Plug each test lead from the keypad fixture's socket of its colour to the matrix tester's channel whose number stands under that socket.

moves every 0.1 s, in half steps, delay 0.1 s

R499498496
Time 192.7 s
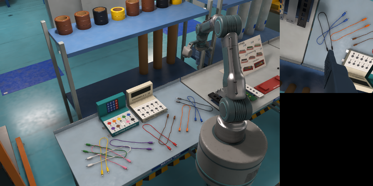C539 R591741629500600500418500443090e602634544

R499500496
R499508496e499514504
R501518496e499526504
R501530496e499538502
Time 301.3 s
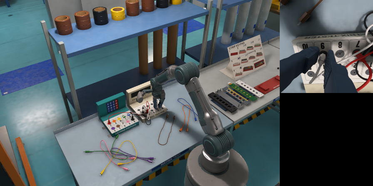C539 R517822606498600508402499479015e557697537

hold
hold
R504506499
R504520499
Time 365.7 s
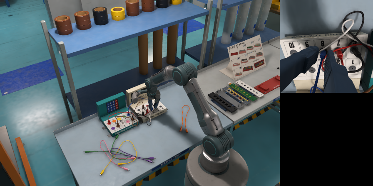C539 R508813600498600508402499480017e555693531

R458426431467504502500
R442454407459506502500
R436478392454506501500
R431494383452508502500
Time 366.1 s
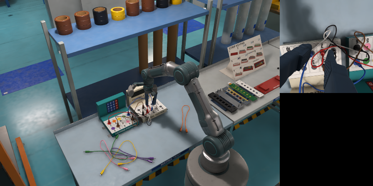C539 R498800585497599485402495484032e551693528

R431496383451510502500
R432496385449512505500
R432496385449514505500
R432496385452514506500
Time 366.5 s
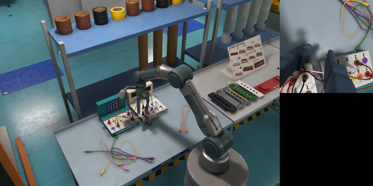C539 R484799561493588453401489494032e544698529

R432498385454516508500
R432498387458516506500
R432500387461518508500
R433502389463518509500
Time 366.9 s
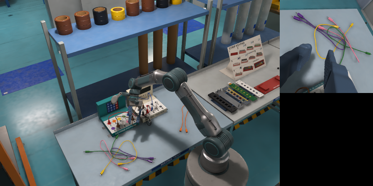C539 R469799538484570430401485508032e537702528

R435506390467518508500
R435510390471518507500
R435514390475518508500
R438522393479518506500
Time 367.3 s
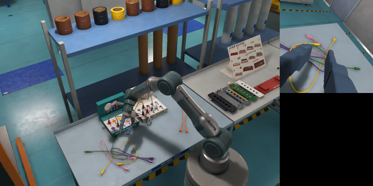C539 R455800515471552419404484524032e530705522

R439530395483518505500
R440538399487518504500
R443546402489516505500
R447556414491514505500
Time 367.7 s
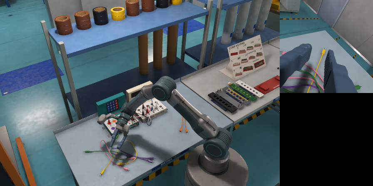C539 R442806494460541418408484537032e521710515

R451562427495512504500
R461558447497508503500
R474548464499506502500
R485534479
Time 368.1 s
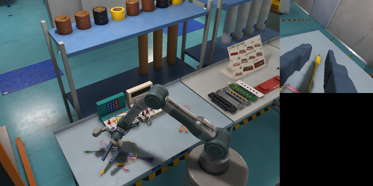C539 R432818480454537419411483543032e513719510

R492524486
hold
R499504498
R502498499
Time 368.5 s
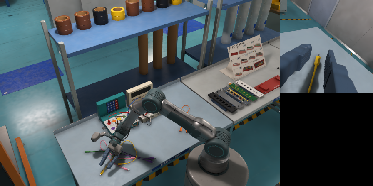C539 R430823478453537420412483544032e511721509

hold
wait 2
R504496501
hold
hold
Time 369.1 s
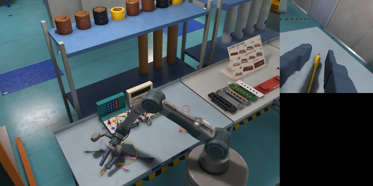C539 R430823478453537420412483544032e511721509

hold
R504516486500498500490
R504532474500496500487
R498536471
R490526480
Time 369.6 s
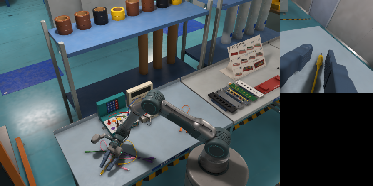C539 R430827474454537419411483543019e508725507

R492522488
R495518491
hold
R499510496500500500496
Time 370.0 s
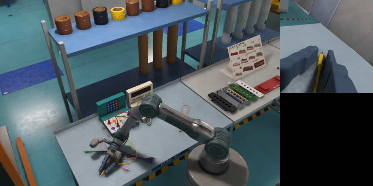C539 R428831472454537419411484543019e507728507

hold
hold
hold
R496508499503502503484
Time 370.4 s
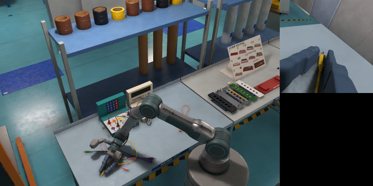C539 R429831472455536418411485542016e507729507

hold
hold
hold
R498504499
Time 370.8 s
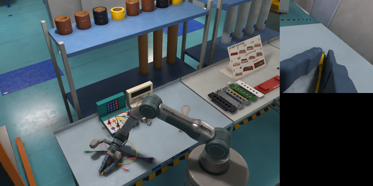C539 R428832472455537419411484542010e507729507

hold
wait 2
R502484499500500500500
R504458501
R506422500502496499500
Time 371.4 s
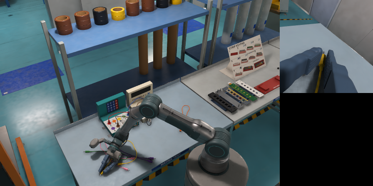C539 R428829472455537419411484543010e508726506

R511398503504490499500
R518384511505484496500
R530380522509482495500
R543382533511480497500
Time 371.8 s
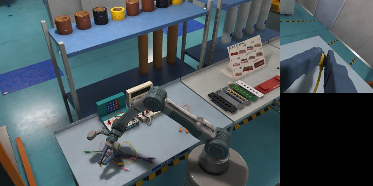C539 R431806474463541417407485534010e516710505

R556388541516478497500
R562394546520476496500
R563396548524474495500
R563396548528474496500
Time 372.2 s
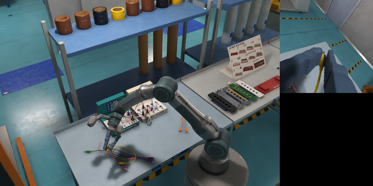C539 R443784484478554419403484516010e529695504

R565396547532474496500
R565396547537474497500
R565396547539474499500
R565396547544474501500
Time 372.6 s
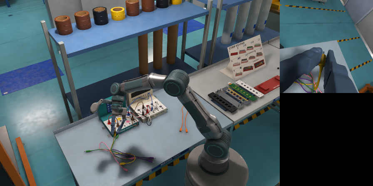C539 R456763494492573432401484494010e542683499

R566396547549474502500
R566396547553476503500
R565396547556478506500
R562394546559480507500
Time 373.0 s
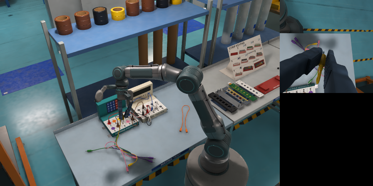C539 R469742504498593463405487473010e557673490

R556388541559480509500
R543380531560482511500
R529374520558484514500
R516374510555488517500
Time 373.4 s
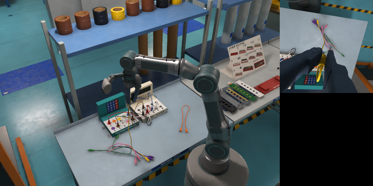C539 R478718511492600503410494457010e573667480

R508378506551490516500
R503398503540492513500
R502422499528496510500
R502450499517498507500
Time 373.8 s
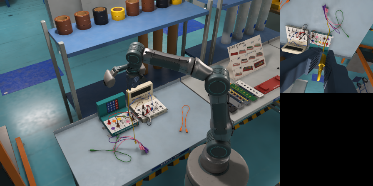C539 R479697511482593531413499451010e579665476

R506468500510498505500
R517486509
R533498519502500499500
R554508532500502500500
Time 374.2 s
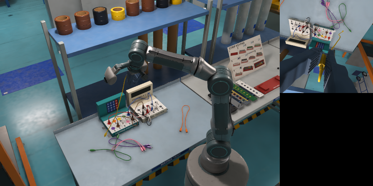C539 R482694514480591535413500451010e583665475

R566510538
R575512542500502500500
R576512544500504500500
R575512546
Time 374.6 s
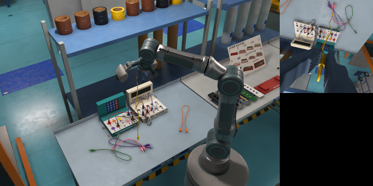C539 R496697522480591535412499452010e595664473

R575512546500504500500
R574514544502504499500
R574516544501504498500
R572518545499504498500
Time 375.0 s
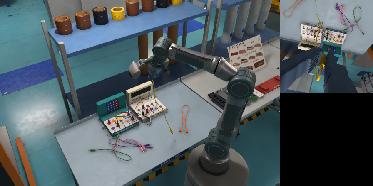C539 R511700532480591536411499454010e605665468

R570522546500504500500
R565532543500506500500
R557544537
R527560521502504499500
